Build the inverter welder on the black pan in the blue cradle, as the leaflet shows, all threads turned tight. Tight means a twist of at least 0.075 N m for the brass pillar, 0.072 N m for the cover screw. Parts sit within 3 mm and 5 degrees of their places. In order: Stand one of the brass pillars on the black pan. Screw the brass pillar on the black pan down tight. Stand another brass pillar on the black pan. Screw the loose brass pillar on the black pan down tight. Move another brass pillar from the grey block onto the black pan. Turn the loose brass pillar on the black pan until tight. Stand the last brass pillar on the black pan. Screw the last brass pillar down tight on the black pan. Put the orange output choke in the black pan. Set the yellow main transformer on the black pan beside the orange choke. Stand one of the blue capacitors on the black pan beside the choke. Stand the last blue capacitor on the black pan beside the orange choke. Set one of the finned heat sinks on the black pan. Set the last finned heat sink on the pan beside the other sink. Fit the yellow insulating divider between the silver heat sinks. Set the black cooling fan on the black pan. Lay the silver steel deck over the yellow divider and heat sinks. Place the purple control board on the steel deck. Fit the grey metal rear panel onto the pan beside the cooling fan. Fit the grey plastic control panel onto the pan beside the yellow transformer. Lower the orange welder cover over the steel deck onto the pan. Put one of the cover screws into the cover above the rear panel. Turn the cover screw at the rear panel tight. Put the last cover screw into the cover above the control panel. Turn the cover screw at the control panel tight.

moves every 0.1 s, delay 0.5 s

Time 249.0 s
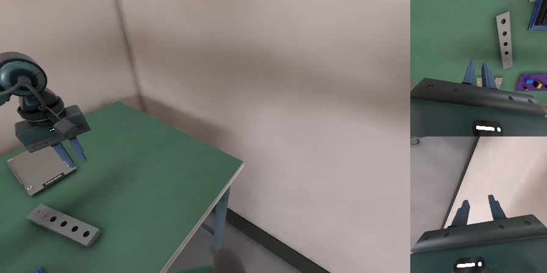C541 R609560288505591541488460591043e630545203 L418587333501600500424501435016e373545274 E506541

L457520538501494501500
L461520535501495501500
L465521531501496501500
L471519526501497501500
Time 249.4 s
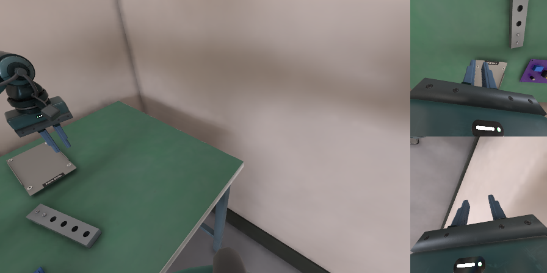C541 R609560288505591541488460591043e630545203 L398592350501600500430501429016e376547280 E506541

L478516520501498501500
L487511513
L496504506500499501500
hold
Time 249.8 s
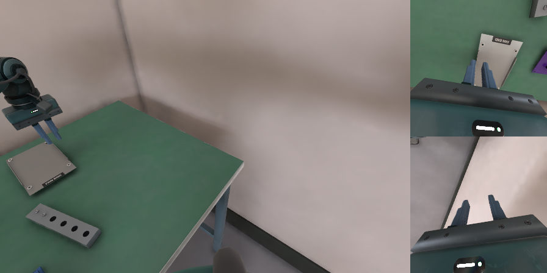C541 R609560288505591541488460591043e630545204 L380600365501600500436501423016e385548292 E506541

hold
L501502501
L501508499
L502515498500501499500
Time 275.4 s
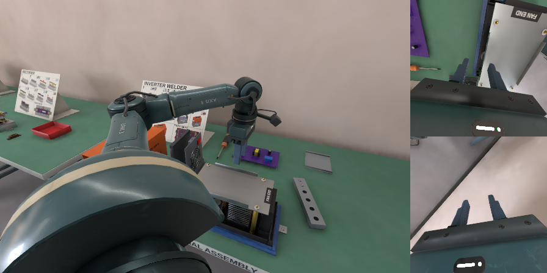C530 R607564165538591517571460557043e546550103 L528589374500600499453499412044e456545356 E564530

B499534500
B500534501
B500533501
B499530500
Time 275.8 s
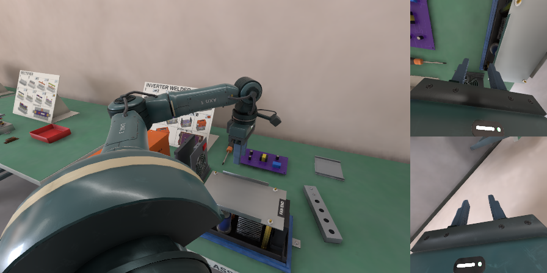C530 R607564165538591517571460557043e546550103 L528589374500600499453499412044e456545356 E564530

B499526500
B499521500
B500515500
B500510500
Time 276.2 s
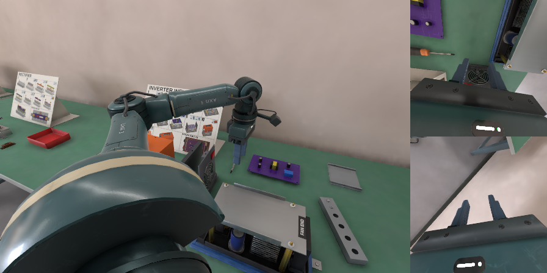C530 R607564165538591517571460557043e546550102 L528589374500600499453499412044e456545355 E564530

hold
hold
hold
hold
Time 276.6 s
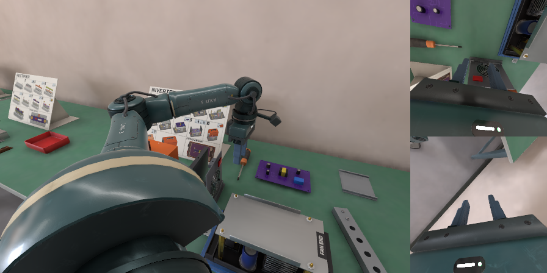C530 R607564165538591517571460558043e546550102 L528590374500600498453499412044e456545355 E564530

hold
L511499506500508500500
L523499512500516500500
L533500518500524500500
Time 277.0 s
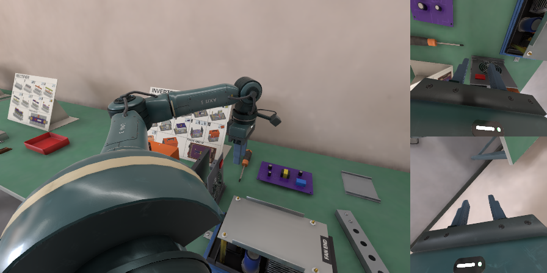C530 R607564165538591517571460557043e546550103 L528589374500600499453499412044e456545356 E564530

L540502522500530499500
L542506522501533499500
L542510520501534499500
L541514517501534499500
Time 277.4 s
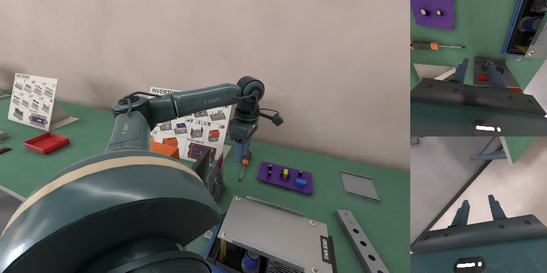C530 R607564165538591517571460557043e546550103 L533589376500600499443499418044e462547357 E564530

L540518515501534499500
L539522512501534500500
L538526509501534500500
L535529508501533499500
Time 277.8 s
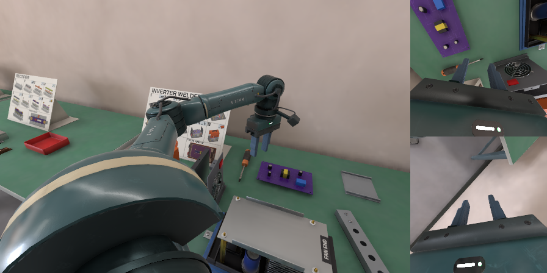C530 R607564165538591517571460557043e546550103 L548591384500600499414499448044e477550359 E564530

L531530507501531499500
L524526507501525499500
L516519506501517500500
L508510504501508500500
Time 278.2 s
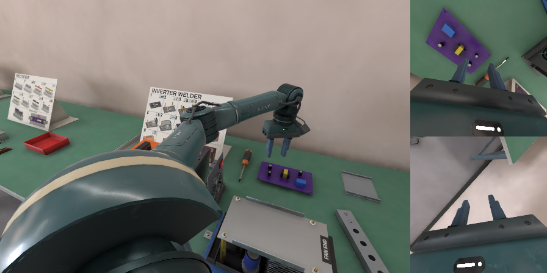C530 R607564165538591517571460557043e546550103 L568601390499600499400499504044e502553355 E564530

hold
hold
hold
hold
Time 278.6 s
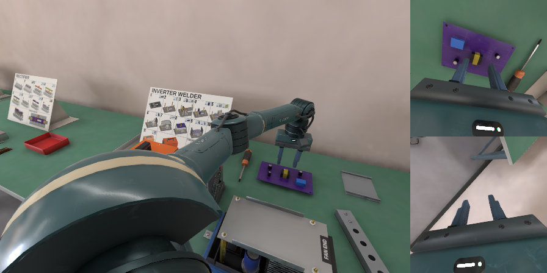C530 R607564165538591517571460557043e546550103 L578612393500600500408500540044e518555348 E564530

hold
L499500500
hold
hold
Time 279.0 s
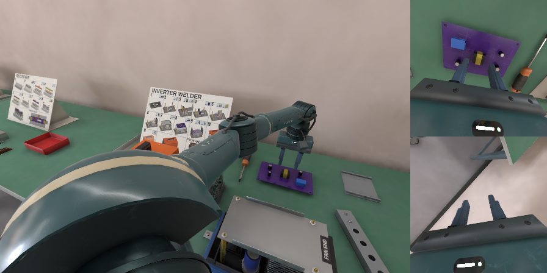C530 R607564165538591517571460557043e546550103 L579613393500600500409500542044e519555347 E564530

hold
L500508500
L500515501
L500519500
L501519500
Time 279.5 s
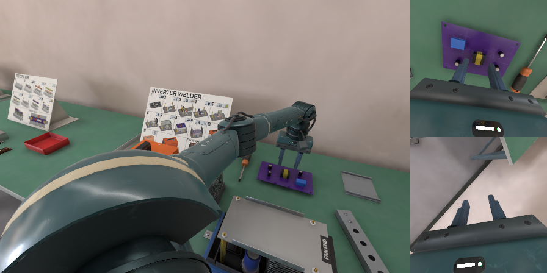C530 R607564165538591517571460557043e546550103 L579613393500600500409500541044e519555348 E564530

L500517500
L500512500
L500507500
hold
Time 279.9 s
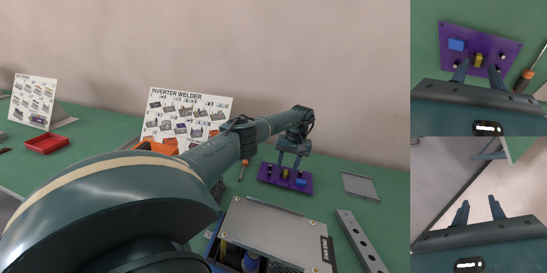C530 R607564165538591517571460557043e546550103 L579618393500600500409500541044e520557346 E564530

hold
L500500500500500499460
L500500500500500499460
L500500500500500500460
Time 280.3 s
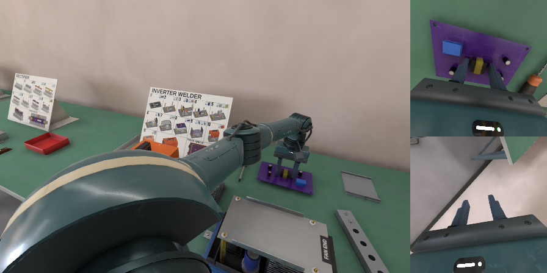C530 R607564165538591517571460557043e546550103 L579624393500600500409500541044e522559345 E564530

L501499500500500500465
hold
hold
hold
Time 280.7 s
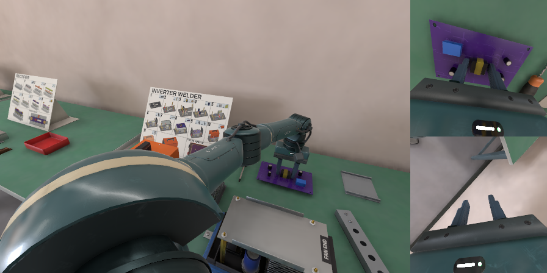C530 R607564165538591517571460557043e546550103 L579624393501600500409500541035e521559345 E564530

hold
hold
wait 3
L500493500
L500487500
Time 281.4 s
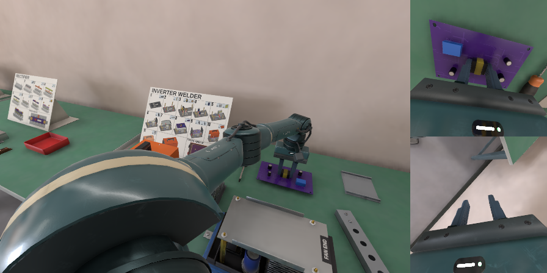C530 R607564165538591517571460557043e546550103 L579624393501600500409500541032e522559345 E564530

L500486500
L500489500
L500493500
hold
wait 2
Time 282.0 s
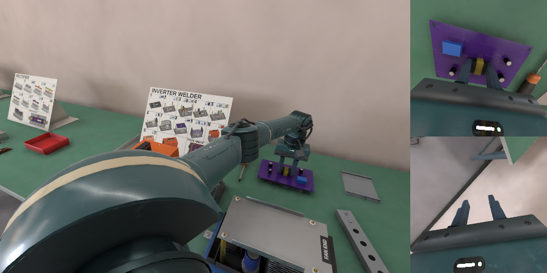C530 R607564165538591517571460557043e546550103 L579620393501600500409500541032e521558346 E564530

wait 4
L496492491
L491484481
L484475473
L481468467
L479463464
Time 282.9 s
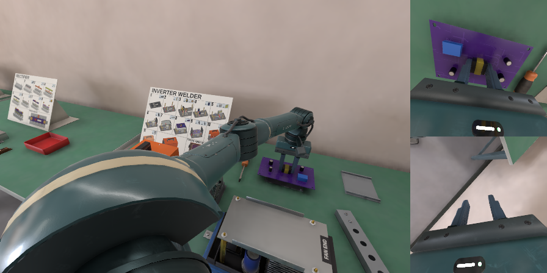C530 R607564165538591517571460557043e546550103 L579618393501600500409500541032e520557347 E564530

L478460462499500501500
L476461460
L474464457
L472470455
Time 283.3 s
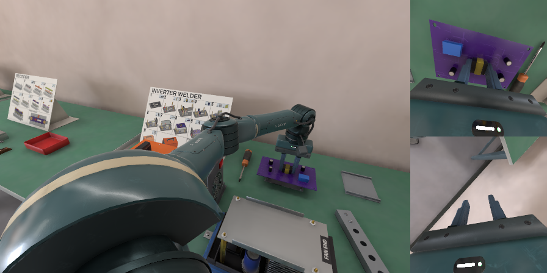C530 R607564165538591517571460558043e546550102 L574610384501600501409500542032e503556355 E564530

L471475452
L471482450
L471488448
L471496447
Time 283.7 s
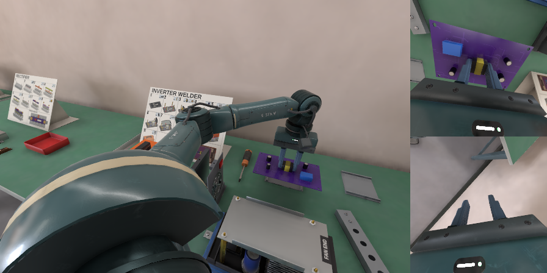C530 R607564165538591517571460557043e546550103 L564594368500600501409500542032e489552358 E564530

L472502446
L474507450499500501500e492497500
L478512457
L485515470
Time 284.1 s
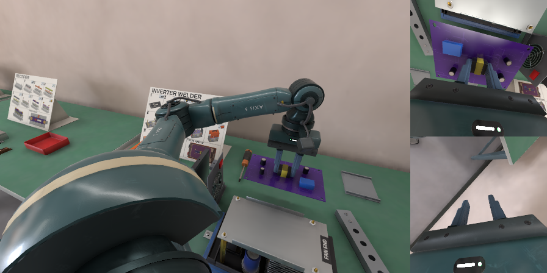C530 R607564165538591517571460557043e546550103 L552584347501600501409500542032e479549359 E564530

L492517485
L498512495
hold
hold
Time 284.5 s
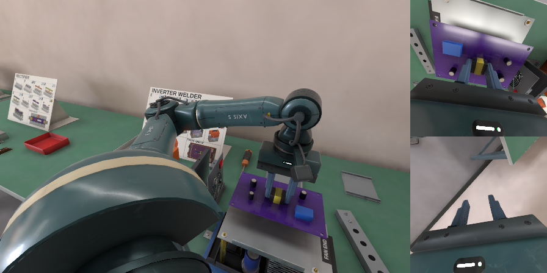C530 R607564165538591517571460557043e546550103 L540586325500600501409500542032e475549359 E564530

L500500500
L501504501
L503507501500499499500
L502508501
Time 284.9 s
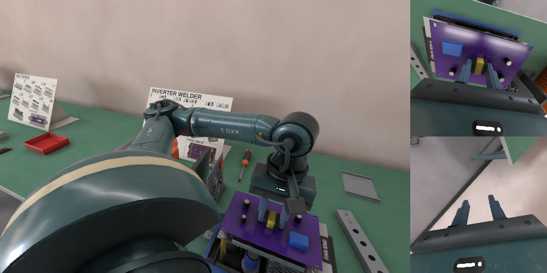C530 R607564165538591517571460558043e546550102 L537592319500600500409500542032e475550359 E564530

L501507501
L500507500
L500507500
L500504500
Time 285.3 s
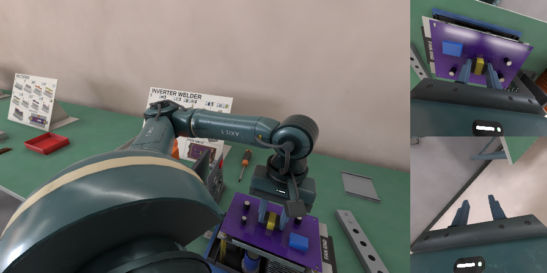C530 R607564165538591517571460557043e546550103 L538594319500600500409500541032e475551359 E564530

hold
hold
L500503500500500500510
L500503500500500500509
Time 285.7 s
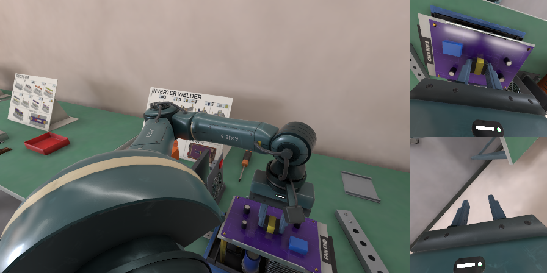C530 R607564165538591517571460557043e546550103 L538597319501600500409501541032e474552359 E564530

hold
hold
L500494500
L500485500
L500478500
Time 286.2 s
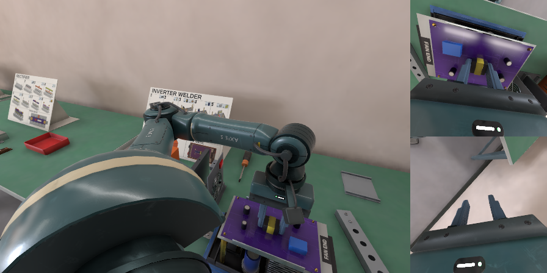C530 R607564165538591517571460557043e546550103 L538598319501600500409501541041e474552359 E564530

L500476500
L500482500
hold
hold
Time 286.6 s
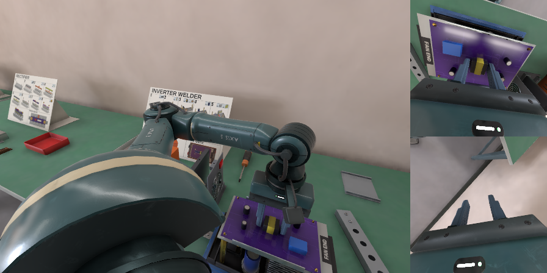C530 R607564165538591517571460557043e546550103 L538595319501600500409501541041e474551359 E564530

L500500500
hold
L498497505
L493493514
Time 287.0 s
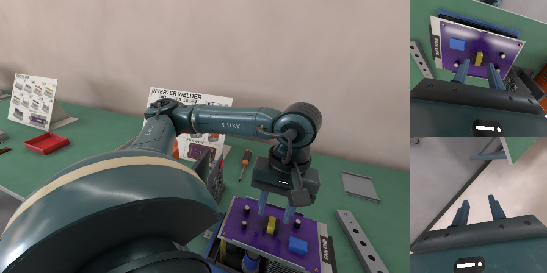C530 R607564165538591517571460557043e546550103 L538587319501600500409501541041e476549359 E564530

L486488526
L479486537500499501500
L475487543
L473490545
L472494545500500501500
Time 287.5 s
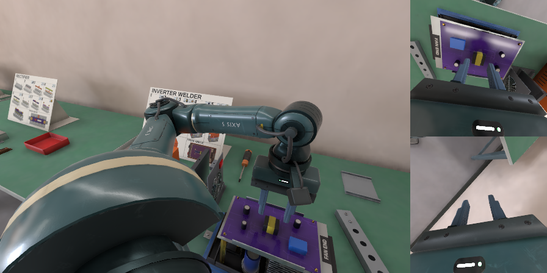C530 R607564165538591517571460557043e546550103 L537586321501600500409501541041e473548359 E564530

L471497545500499501500
L471501545
L472506543e476497488
L477508537501500501500e483498490
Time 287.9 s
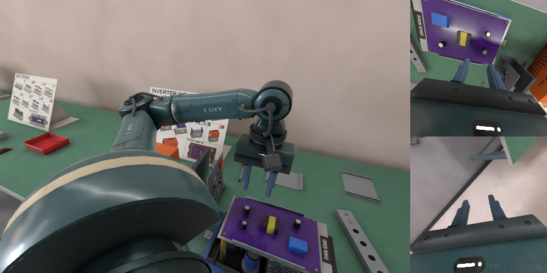C530 R607564165538591517571460557043e546550103 L528581337500600500408500540041e455544355 E564530

L484507527
L490505515
L496502506
hold
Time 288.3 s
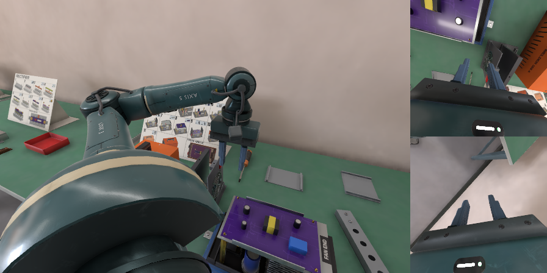C530 R607564165538591517571460557043e546550103 L515580357499600500408499539041e441541349 E564530

hold
L501508501500500499500
L502516502
L501520502500500499500
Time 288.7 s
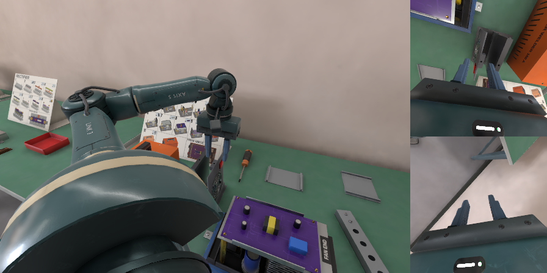C530 R607564165538591517571460557043e546550103 L509583367499600500408499539041e438540347 E564530

L501520501
L500518500
L500514500
hold
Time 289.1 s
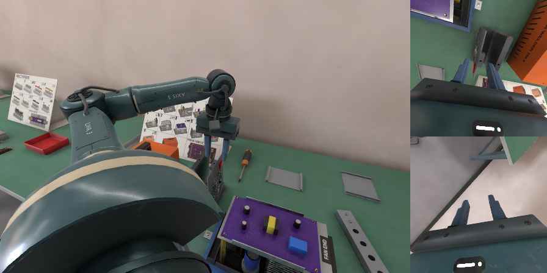C530 R607564165538591517571460557043e546550103 L509585368499600500408499539041e438540347 E564530

L499502500
hold
L500500500500500500460
hold
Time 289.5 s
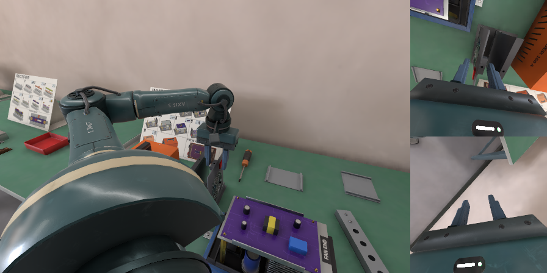C530 R607564165538591517571460557043e546550103 L509593368500600501408500539041e437539346 E564530

hold
hold
hold
hold
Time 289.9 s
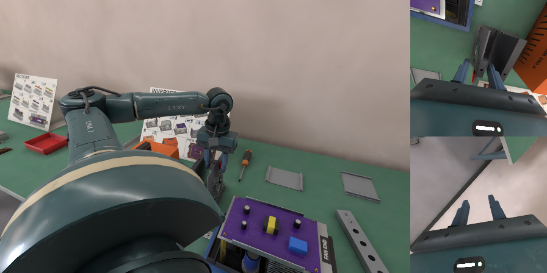C530 R607564165538591517571460557043e546550103 L509595368500600501408500539039e437539346 E564530

hold
hold
L500491500
L500481500
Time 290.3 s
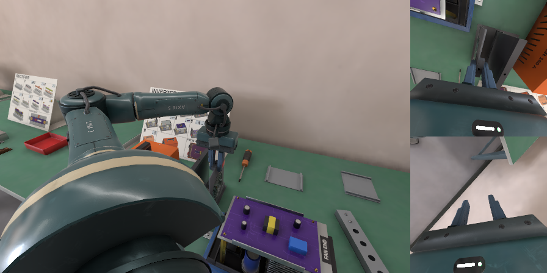C530 R607564165538591517571460557043e546550103 L509595368500600501408500539014e437539346 E564530

L500478500
L500481500
L500488500
hold
hold
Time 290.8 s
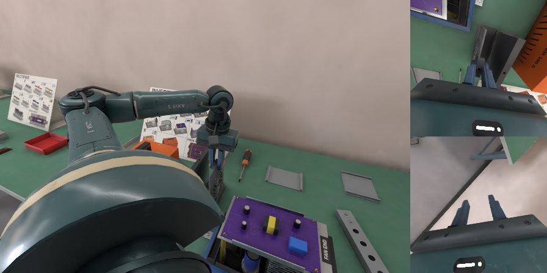C530 R607564165538591517571460557043e546550102 L509591368500600500408500539014e437539346 E564530

hold
L502486504
L505472508
L517461510
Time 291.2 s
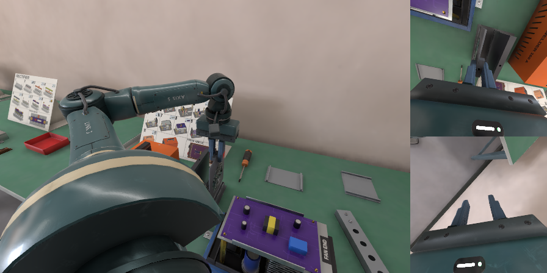C530 R607564165538591517571460557043e546550103 L509586368500600501408500539014e437539347 E564530

L527459511
L530470507501500500500
L527482502
Re500500499 L524488500e526500509
Re500500499 L525489500e524494507
